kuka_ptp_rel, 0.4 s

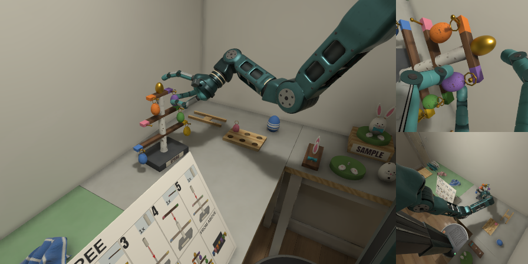R joints 16 23 81 53 -96 4, 639 31 261, 81 44 -38, 58 -65 49, 64, tips 0 -24 152, 62 36 153, -21 12 153. Torso joints 780. Base. Camera 52 612 617, 54 -66 -53, -77 -64 1

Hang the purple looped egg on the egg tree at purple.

PTP_REL {A1 -0.30, A2 1.61, A3 -3.64, A4 -0.21, A5 1.47, A6 -1.45}
GRIP(49.2)
